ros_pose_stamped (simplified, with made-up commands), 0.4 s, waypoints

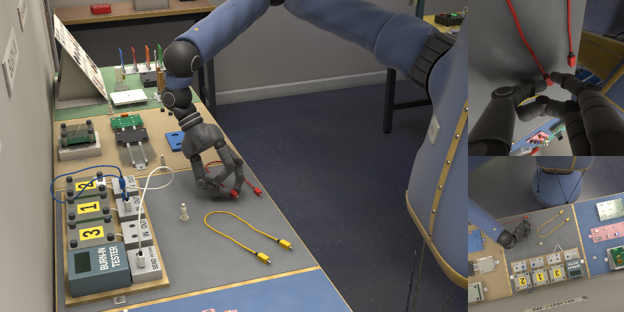R 588 -228 31, -45 37 -81, -87 1 49, 0, tips 0 -9 171, 15 16 179, -15 -25 119. Base. Camera 579 1049 720, -1 -91 -42, -100 2 -4
pose: {position: {x: 0.5882, y: -0.2277, z: 0.0310}, orientation: {x: 0.637, y: -0.708, z: -0.303, w: 0.045}}
gripper: {position: 0.0000}
thumb: {thumb_x: 0.0000, thumb_y: -0.0091, thumb_z: 0.1714}
index: {index_x: 0.0152, index_y: 0.0159, index_z: 0.1788}
middle: {middle_x: -0.0152, middle_y: -0.0251, middle_z: 0.1192}
base: {forward: 0.0000, left: 0.0000, turn_left: 0.000}

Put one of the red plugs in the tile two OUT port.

pose: {position: {x: 0.6101, y: -0.2552, z: 0.1181}, orientation: {x: 0.753, y: -0.596, z: -0.259, w: -0.102}}
thumb: {thumb_x: 0.0000, thumb_y: -0.0026, thumb_z: 0.1682}
index: {index_x: 0.0152, index_y: -0.0017, index_z: 0.1717}
middle: {middle_x: -0.0152, middle_y: -0.0253, middle_z: 0.1187}
base: {forward: 0.0000, left: -0.0001, turn_left: 0.000}
